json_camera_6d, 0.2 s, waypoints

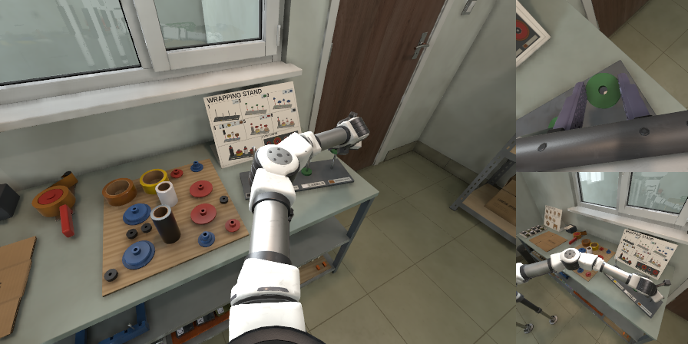R 313 -96 906, 9 13 99, 99 6 -10, 40. Base. Camera 658, 0 -74 -67
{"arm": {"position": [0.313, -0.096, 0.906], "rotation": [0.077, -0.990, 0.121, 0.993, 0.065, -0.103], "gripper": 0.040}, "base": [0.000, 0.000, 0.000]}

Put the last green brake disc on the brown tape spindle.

{"arm": {"position": [0.313, -0.074, 0.927], "rotation": [0.081, -0.988, 0.133, 0.993, 0.068, -0.101], "gripper": 0.035}, "base": [0.000, 0.000, 0.000]}
